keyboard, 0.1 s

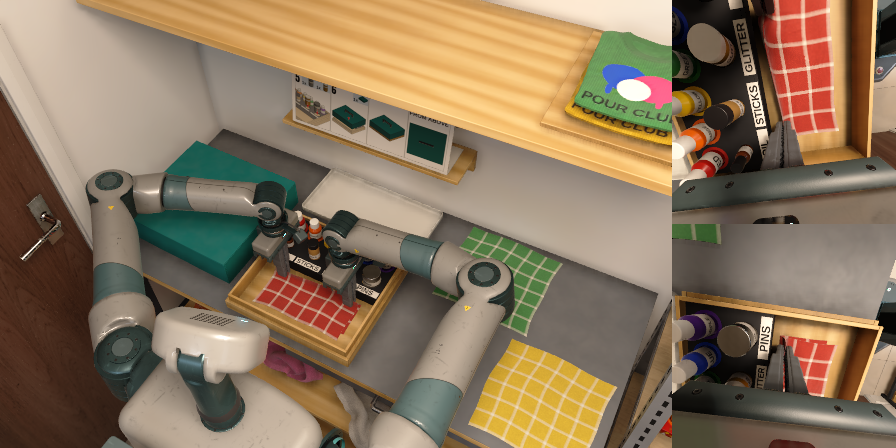R -61 1375 910, 0 100 0, -51 0 -86, 4. L -224 1375 1006, 0 100 0, -51 0 -86, 2. Base. Camera 1404, -5 77 64, 100 7 0

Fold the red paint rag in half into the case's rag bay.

R> z14 L> z16
